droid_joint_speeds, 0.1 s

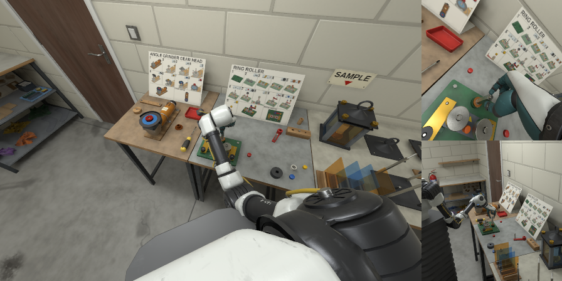R joints 21 -1 92 -25 -84 38, 526 -290 114, 0 0 -100, 75 -66 0, 10, tips 15 30 125, 15 64 125, 7 45 63, -10 43 56, -22 42 52. Torso joints 456. Base. Head -22 52. Camera 61 -31 701, 57 -23 -79, -38 -93 0

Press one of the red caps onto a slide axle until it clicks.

[0.08, 0.01, 0.13, 0.01, -0.19, -0.09, 0.87, 0.000, 0.000, 0.000, -0.001, -0.012, -0.001, 0.000, -0.002, 0.019, 0.001, -0.001, 0.018, -0.005, 0.002, 0.011, 0.000, 0.000, 0.000, 0.00, 0.00, 0.00]
